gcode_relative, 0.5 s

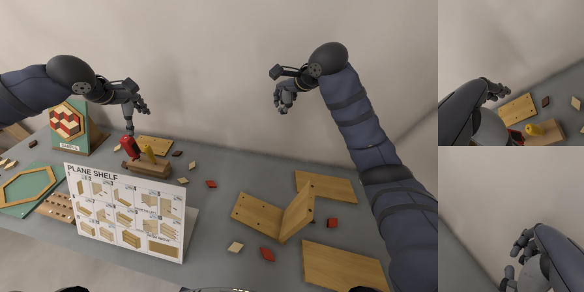R 602 -211 352, 0 0 -100, 100 9 0, 6, tips 18 32 106, 18 62 108, 6 44 75, -10 40 66, -22 39 60. L 550 267 344, 0 0 -100, -100 10 0, 96, tips 15 12 123, 21 -104 125, 4 -106 125, -12 -107 121, -28 -104 102. Base. Head 0 47. Camera 131 0 672, 68 0 -73, 0 -100 0

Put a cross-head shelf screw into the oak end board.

T1 G91 G1 X0.0 Y0.0 Z0.0 A0.0 B0.0 C0.0 S6.1
T2 G91 G1 X-0.2 Y0.0 Z0.5 A0.0 B0.1 C0.5 S95.5
M100 (base) -0.1 0.0 16.2
